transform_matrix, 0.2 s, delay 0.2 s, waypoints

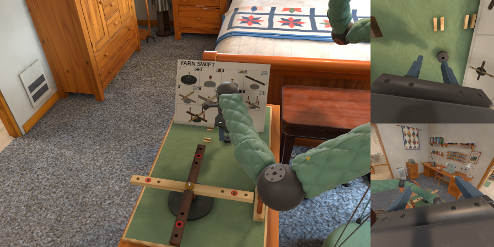R 595 -44 667, 37 93 -7, 90 -33 28, 110. L 775 203 82, 4 0 -100, -1 -100 0, 46. Camera 365 1142 964, 42 -66 -62, -86 -50 -6
right matrix: -0.233 0.901 0.366 0.595 0.166 -0.334 0.928 -0.044 0.958 0.277 -0.072 0.667; gripper: 0.110
left matrix: 0.999 -0.011 0.035 0.775 -0.011 -1.000 0.000 0.203 0.035 0.000 -0.999 0.082; gripper: 0.046

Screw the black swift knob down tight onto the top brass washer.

right matrix: -0.234 0.901 0.366 0.595 0.166 -0.334 0.928 -0.045 0.958 0.278 -0.071 0.667
left matrix: 0.999 -0.046 0.004 0.776 -0.046 -0.999 -0.004 0.168 0.005 0.003 -1.000 0.064
